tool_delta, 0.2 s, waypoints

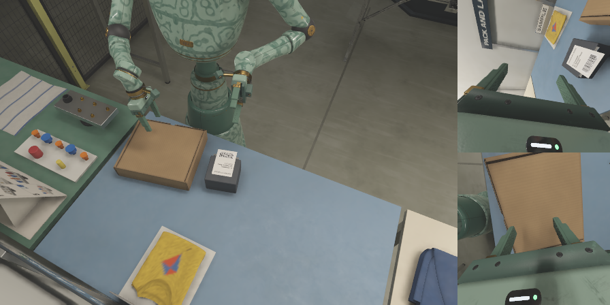R -313 891 751, 22 95 -21, -24 -16 -96, 75. L -1 796 701, -20 24 -95, 6 97 23, 100. Base. Camera 1060, -2 83 56, 100 3 0

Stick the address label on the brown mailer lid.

R506510503499500501500 B493491503
